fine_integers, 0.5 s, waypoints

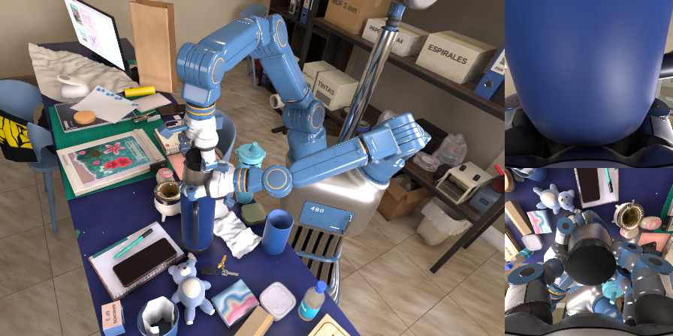R 456 -397 342, 0 0 -100, -74 -67 0, 48, tips 0 -36 115, 21 34 117, -11 37 117. L 456 -420 266, 6 -98 -20, 100 7 0, 48, tips 0 36 116, 15 -43 117, -14 -27 117. Camera 973 -212 800, -75 -9 -66, -22 97 13
45626,-39694,34170,28711,-12704,-35,4817,0,-3559,11527,2140,3353,11657,-1145,3683,11682,45647,-42023,26552,13043,13951,-10635,4829,0,3623,11577,1451,-4272,11689,-1450,-2659,11670

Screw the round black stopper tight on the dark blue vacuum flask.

45717,-39912,34056,27296,-15499,-53,3331,0,-1687,10811,785,2122,11247,-1572,2042,11274,45706,-41959,26485,12964,14017,-10446,3329,0,1913,11003,1561,-2789,11293,-1371,-1478,11073
